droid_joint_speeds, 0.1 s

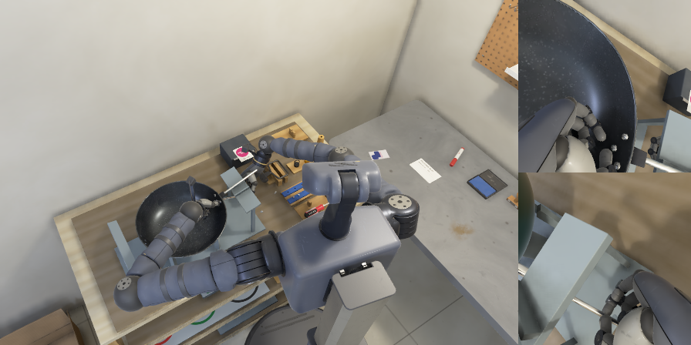R joints 72 3 -95 44 122 -70 17, 506 83 96, -83 26 -49, 54 54 -65, 0, tips 18 42 105, 19 56 107, 7 45 63, -11 43 56, -22 42 51. L joints 24 74 -42 128 54 -50 128, 467 223 172, 24 -81 -54, -57 -57 60, 4, tips 17 -33 106, 18 -61 108, 6 -44 74, -10 -40 66, -21 -39 59. Torso joints 729. Base. Camera -417 386 1478, 58 -22 -78, -33 -94 2

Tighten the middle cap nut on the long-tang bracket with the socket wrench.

[0.05, 0.38, -0.07, 0.80, -0.29, 0.69, 0.37, 1.00, 0.000, 0.000, 0.000, 0.000, 0.000, 0.000, 0.000, 0.000, 0.000, 0.000, 0.000, 0.000, 0.000, 0.000, 0.000, 0.11, -0.11, 0.02, -0.04, 0.21, -0.32, 0.18, 0.96, 0.000, 0.000, 0.000, 0.000, 0.000, 0.000, 0.000, 0.000, 0.000, 0.000, 0.000, 0.000, 0.000, 0.000, 0.000, 0.000, 0.000, 0.000, 0.00]
